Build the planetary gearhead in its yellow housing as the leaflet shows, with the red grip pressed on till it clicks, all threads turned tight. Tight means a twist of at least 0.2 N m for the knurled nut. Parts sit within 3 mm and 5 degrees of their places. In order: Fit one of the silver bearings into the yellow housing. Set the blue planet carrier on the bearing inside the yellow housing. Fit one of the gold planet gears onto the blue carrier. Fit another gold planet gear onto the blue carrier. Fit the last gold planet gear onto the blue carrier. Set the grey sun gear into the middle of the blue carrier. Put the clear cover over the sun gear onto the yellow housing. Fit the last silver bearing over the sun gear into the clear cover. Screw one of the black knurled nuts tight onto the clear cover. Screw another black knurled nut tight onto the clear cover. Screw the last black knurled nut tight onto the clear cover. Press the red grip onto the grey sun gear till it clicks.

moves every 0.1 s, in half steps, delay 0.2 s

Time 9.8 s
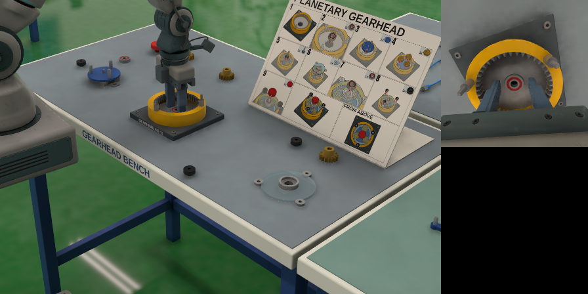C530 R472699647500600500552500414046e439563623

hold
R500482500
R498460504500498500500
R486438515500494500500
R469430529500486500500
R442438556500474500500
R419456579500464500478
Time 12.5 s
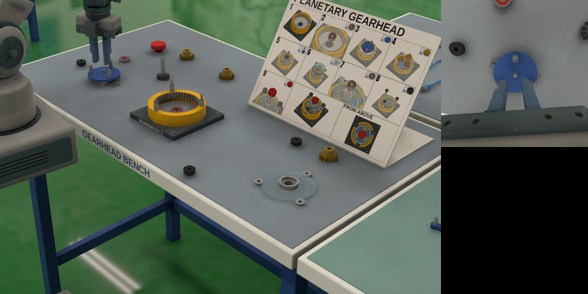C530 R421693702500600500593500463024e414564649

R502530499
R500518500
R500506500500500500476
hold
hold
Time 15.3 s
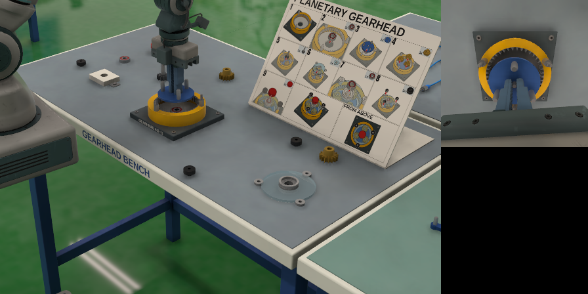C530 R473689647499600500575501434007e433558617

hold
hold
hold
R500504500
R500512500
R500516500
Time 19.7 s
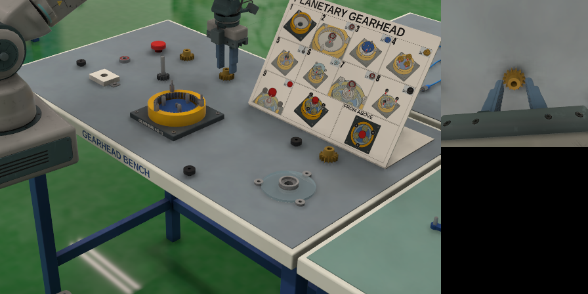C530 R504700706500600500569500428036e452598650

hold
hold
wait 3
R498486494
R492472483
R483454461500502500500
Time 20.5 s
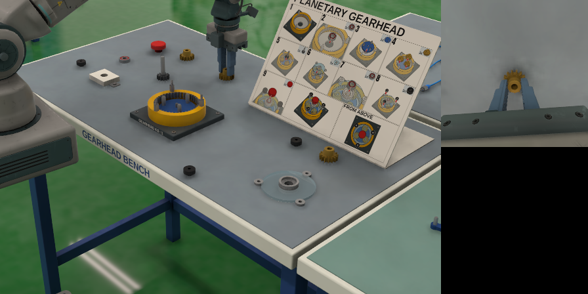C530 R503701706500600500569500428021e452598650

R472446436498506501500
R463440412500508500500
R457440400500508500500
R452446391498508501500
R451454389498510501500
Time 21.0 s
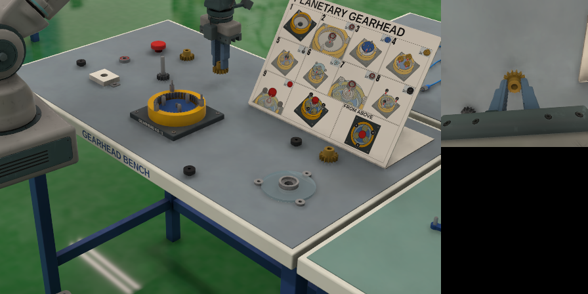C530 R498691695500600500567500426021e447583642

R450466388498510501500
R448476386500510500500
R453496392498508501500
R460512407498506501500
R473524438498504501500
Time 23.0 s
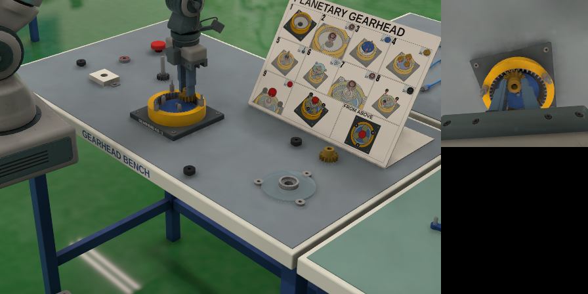C530 R479691653500600500559500419021e437562622

R500512500
R500504500
hold
hold
R500502500500500500515
hold
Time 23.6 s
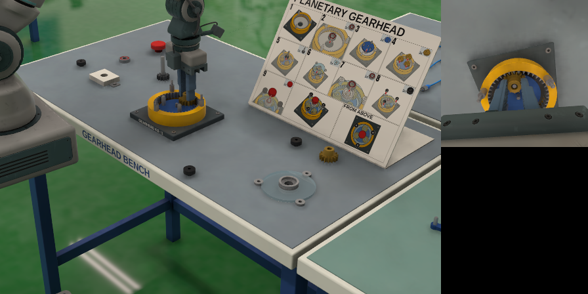C530 R479693653500600500559500419021e438563623

hold
R500500500
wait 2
R498478501
R497456510500498500500
R497440545502492499500
R493446586500486500500e481494515
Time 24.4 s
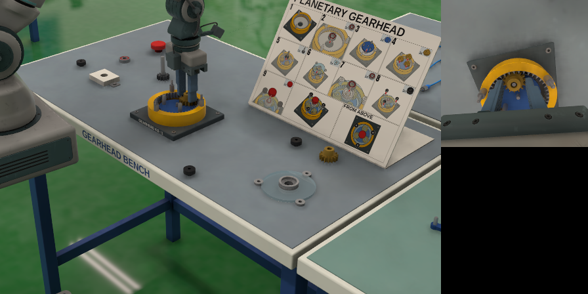C530 R479693653500600500559500419036e438562623

R490462623500482500500
R487482638500482500500
R486498644500482500500
R486508644500482500500
R488514642500484500500
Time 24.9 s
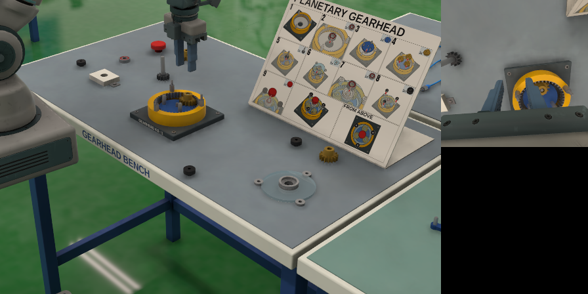C530 R477681675500600500568500426036e434562629

R488518642500484500500
R488522642502484499500
R488526640502482499500
R489530634503482500500
R490532623501482502500
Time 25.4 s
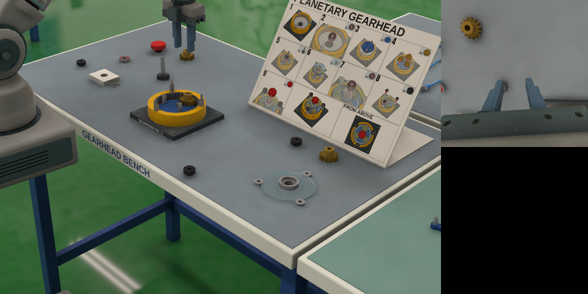C530 R475685711500600499578499437036e436578649

R492530592500486500500
R495526559502490499500
R498514527
hold
hold
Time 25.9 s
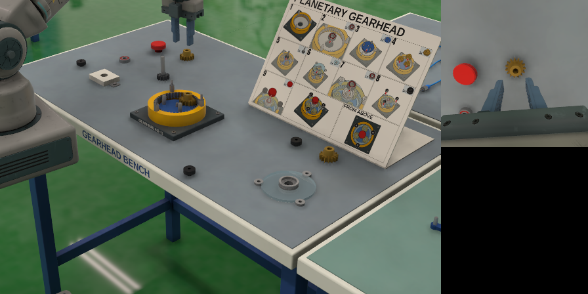C530 R473692738500600499585500448036e436599665

hold
hold
R510514500
R517530502
R516542501
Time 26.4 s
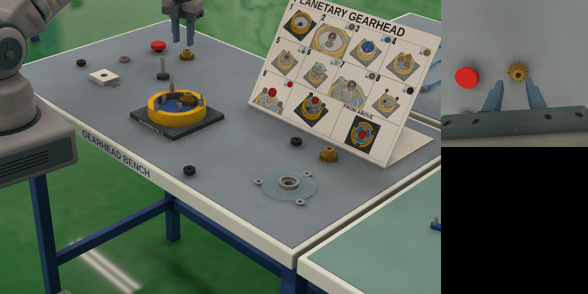C530 R473693739500600500585500448036e436600666

R507538500
R502522499
R500510500500500500464
hold
hold
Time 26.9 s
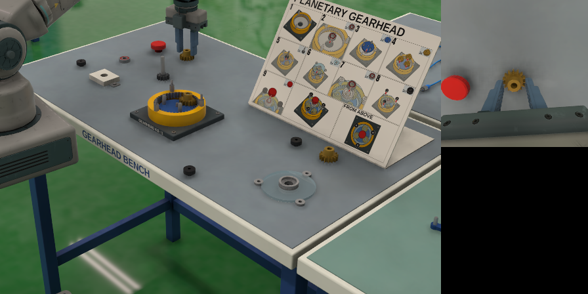C530 R476701739500600500585500448036e438606667

hold
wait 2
R499486488
R498472474
R496454445500502500500
R491444416500506500500
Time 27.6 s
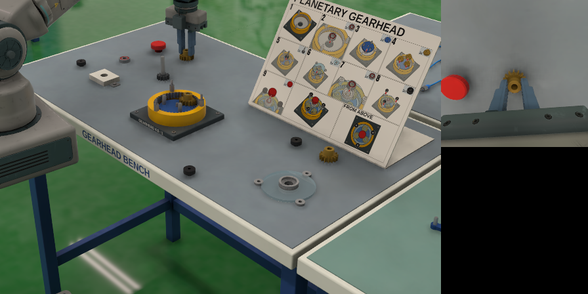C530 R475700738500600500586500448021e438606667

R490436394500508500500
R488434381500510500500
R488436376498510501500
R487440374498512501500
R488446371498512501500
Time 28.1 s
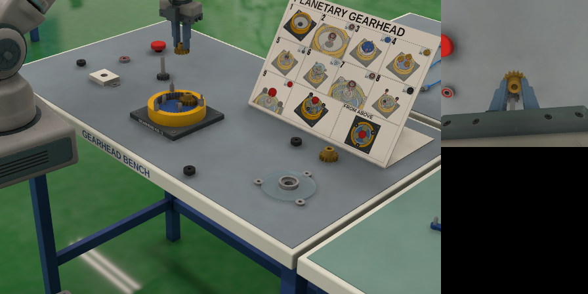C530 R472684711500600501582500442021e435576648

R486454370498510501500
R488462366497510500500
R487474364500512500500
R486492362500512500500
R486510365498512501500
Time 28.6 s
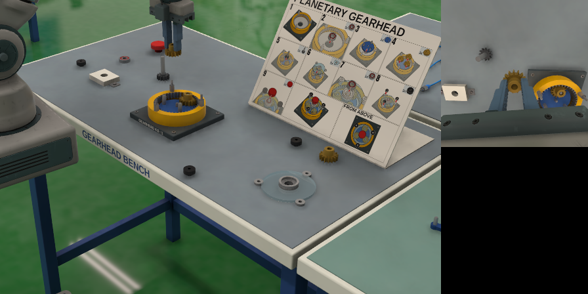C530 R469674682500600500576500435021e428560631

R489534380498510501500
R492552400
R495554434
R498542464
R499522488
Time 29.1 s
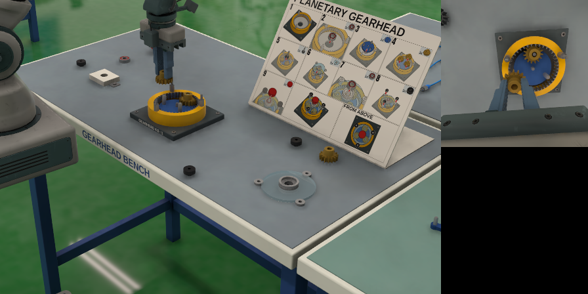C530 R465681653500600500571500430021e424552618

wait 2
R500498500
hold
R500502500500502500500
R501506502500504500500
R502512503
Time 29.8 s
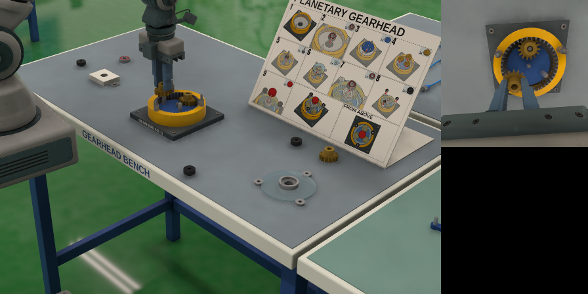C530 R465685650500600500571500430021e427554618

R504512502
R500514500
R498514497
R496516498
R498516497
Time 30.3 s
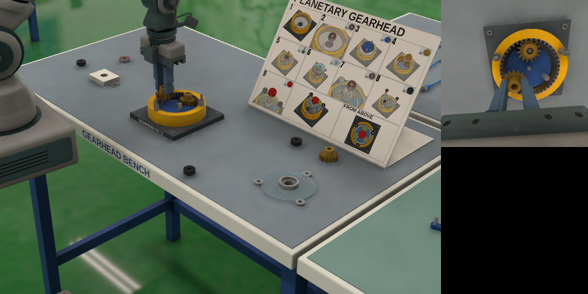C530 R465688650500600500570500429021e429555619

R499516498
R500518500
R500516500
hold
R500502500
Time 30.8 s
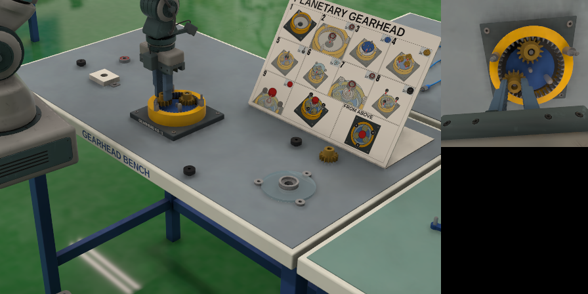C530 R465693650500600500570500429021e432558621

hold
hold
R500502500500500500515
hold
hold
hold
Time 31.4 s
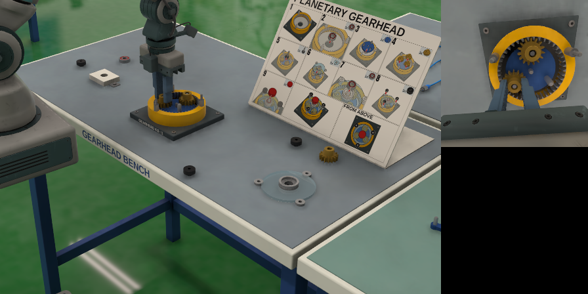C530 R465693650500600500570500429036e432558622

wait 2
R502484499
R509468496500502500500
R531456484
R557454469500506500500
R588454453500514500500
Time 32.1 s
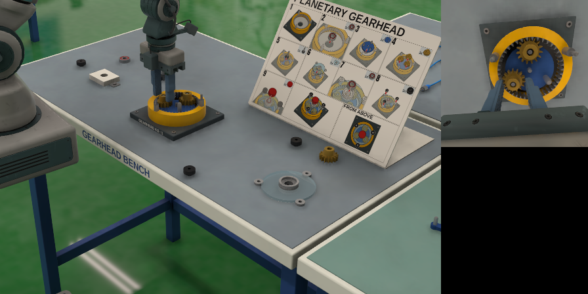C530 R465691650500600500570500428036e430557620

R609454442500524500500
R620464436500530500500
R623474434500530500500e547522466
R625484433500530500500
R626490432500530500500
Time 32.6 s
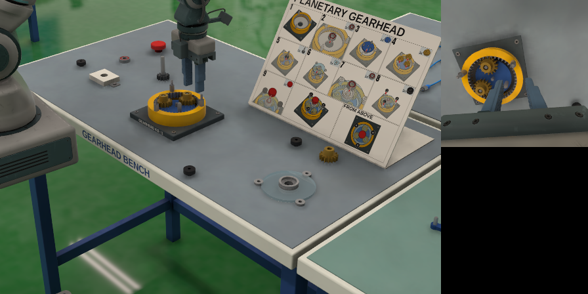C530 R486680638500600500559500419036e433556611

R626500434500530500500
R626506434499528498500
R625514433499528498500
R623520434499530498500
R623530437502530499500
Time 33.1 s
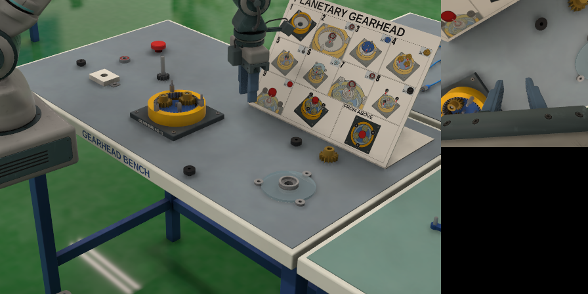C530 R517678621499600500536500407036e449567605

R621536438502530499500
R612546440500526497500
R600550447499520498500
R575546460499512498500
R551536474
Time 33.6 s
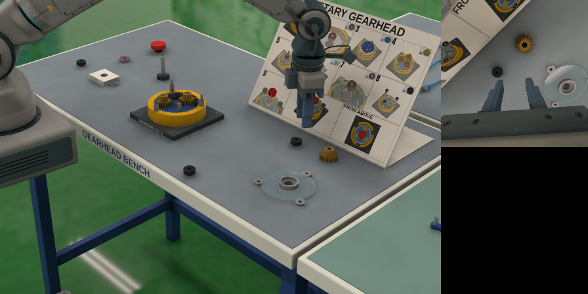C530 R547685604500600500512500401036e467590600

R526518491
R509506498
hold
hold
R500506507
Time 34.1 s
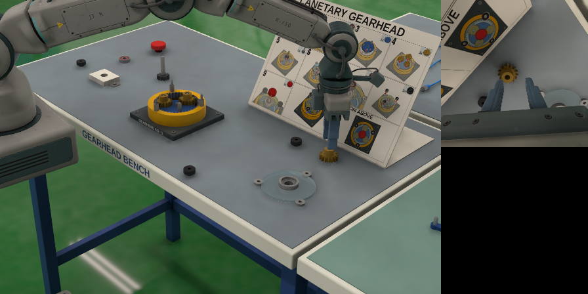C530 R559693598500600500506500400036e475607597

R501514514
R502526519
R502532516
R502532509
R500524503
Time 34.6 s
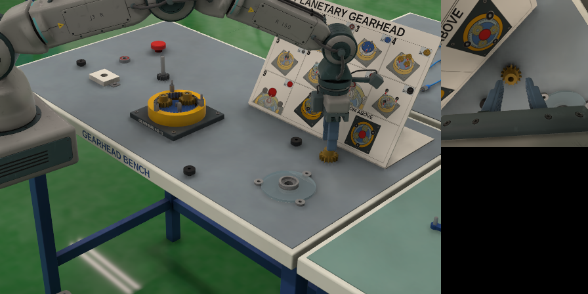C530 R559696600500600500506500400036e476610598

R500514500
R500506500500500500464
R500500500
hold
hold
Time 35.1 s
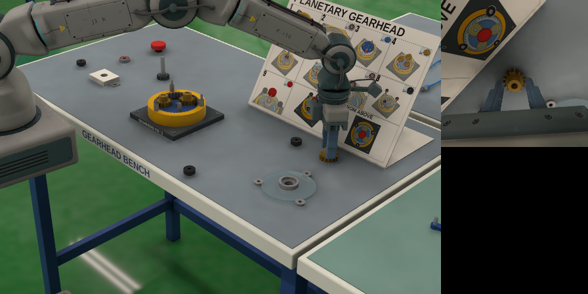C530 R559701601500600500506500400031e476612599

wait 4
R500496500
hold
hold
hold
R493482500
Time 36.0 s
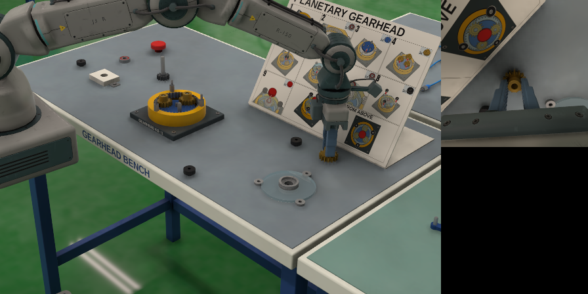C530 R559701601500600500506500400021e476612599

R478464501500498500500
R445448504500494500500
R408448507500488500500
R381450512500484500500
R369456516500484500500
R368464525500486503500
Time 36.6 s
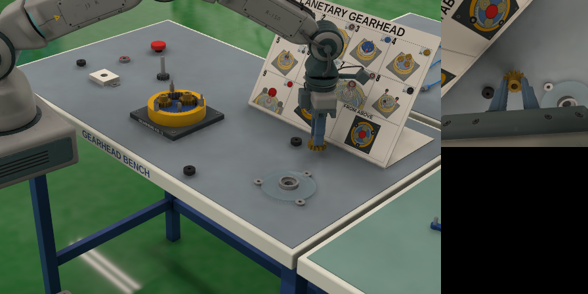C530 R549693602501600500510500401021e470595599

R369468532500486503500
R371472542500486503500
R372474550501486502500
R375480560501486502500
R380482566500486500500
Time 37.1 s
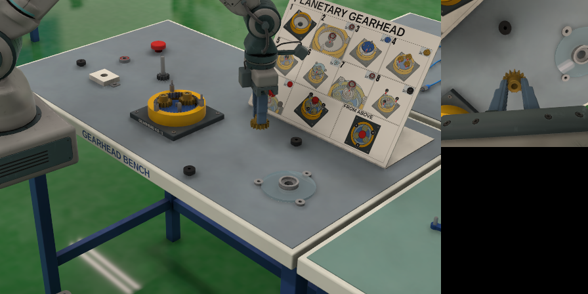C530 R514683611501600500524500403021e446564603

R384486576498484501500
R389492582500484503500
R399502585500484503500
R411510578501484502500
R440522556500488500500
